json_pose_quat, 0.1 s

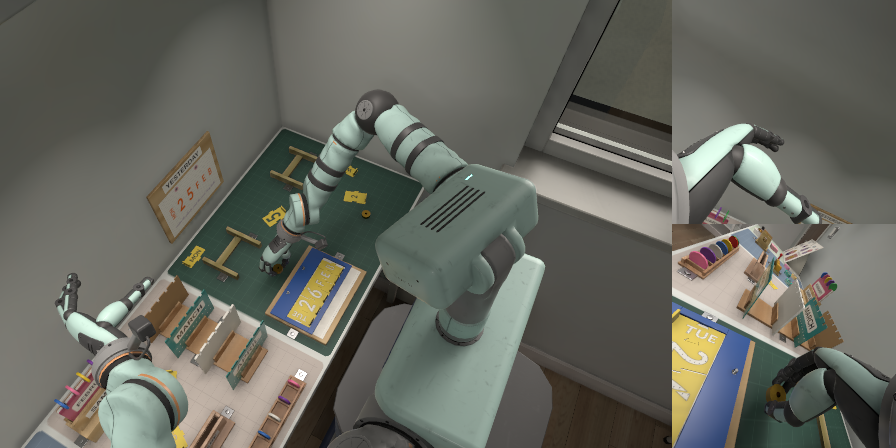R 459 -144 63, 1 -2 -100, 50 87 -1, 17, tips 12 22 104, 20 52 105, 5 53 105. L 452 202 587, 44 -85 -28, -89 -45 -1, 81, tips 13 10 103, 18 -89 104, 3 -89 105. Base. Camera 38 335 1196, 26 -49 -83, -88 -47 0
{"right": {"position": [0.459, -0.144, 0.063], "rotation": [0.008, 0.259, 0.966, -0.008], "gripper": 0.017, "thumb": [0.012, 0.022, 0.104], "index": [0.020, 0.052, 0.105], "middle": [0.005, 0.053, 0.105]}, "left": {"position": [0.452, 0.202, 0.587], "rotation": [0.310, 0.680, -0.421, 0.514], "gripper": 0.081, "thumb": [0.013, 0.010, 0.103], "index": [0.018, -0.089, 0.104], "middle": [0.003, -0.089, 0.105]}, "base": [0.000, 0.000, 0.000]}

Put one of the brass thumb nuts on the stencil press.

{"right": {"position": [0.440, -0.130, 0.063], "rotation": [0.006, 0.096, 0.995, -0.010], "gripper": 0.002, "thumb": [0.013, 0.033, 0.102], "index": [0.020, 0.048, 0.105], "middle": [0.005, 0.047, 0.103]}, "left": {"rotation": [0.310, 0.680, -0.421, 0.513]}}
